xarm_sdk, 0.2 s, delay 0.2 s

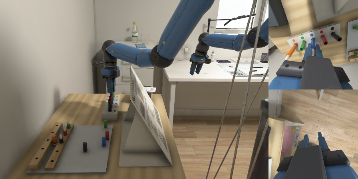R 657 81 952, 30 9 -95, 43 -90 5, 34. L 422 577 920, 0 0 -100, -88 47 0, 15. Base. Camera -696 461 1345, 94 0 -35, 0 -100 1
right.set_servo_cartesian([656.7, 80.8, 952.4, 177.1, -18.3, 26.6])
right.set_gripper_position(310)
left.set_servo_cartesian([422.4, 577.5, 920.0, 179.9, -0.2, -118.2])
left.set_gripper_position(132)
base.move(0.0, 0.0, 0.0)

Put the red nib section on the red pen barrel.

right.set_servo_cartesian([656.8, 81.0, 952.4, 177.1, -18.3, 26.6])
left.set_servo_cartesian([422.6, 577.5, 919.7, 179.9, -0.1, -118.5])
left.set_gripper_position(232)
